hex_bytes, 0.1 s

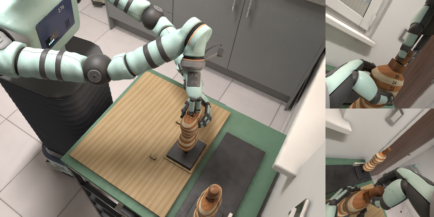R 86 680 487, 0 100 0, -7 0 -100, 20, tips 11 22 104, 20 55 105, 4 55 105. L 87 760 491, -48 21 -85, -87 0 49, 47, tips 14 -10 105, 20 -69 105, 7 -70 105. Base. Camera 983, 0 82 57, 100 1 0

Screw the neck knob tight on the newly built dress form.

8038087FC80981E5DBB887FF7E78068008008008008008008008008008008008009A3800800800800800800800800800800800800
